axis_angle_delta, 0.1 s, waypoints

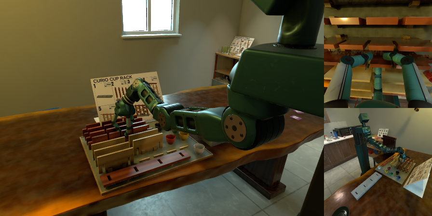R 702 -41 78, 1 7 -100, -68 -73 -6, 30, tips 0 -23 152, 20 12 152, -20 11 152. Base. Camera -115 448 605, 69 -61 -39, -66 -75 2

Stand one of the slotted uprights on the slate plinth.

position: 0.0 0.0 0.0; rotation: -0.28 -0.95 0.13 0.2; gripper: 2.4; thumb: 0.0 0.5 0.0; index: -0.4 -0.3 0.0; middle: 0.4 -0.2 0.0
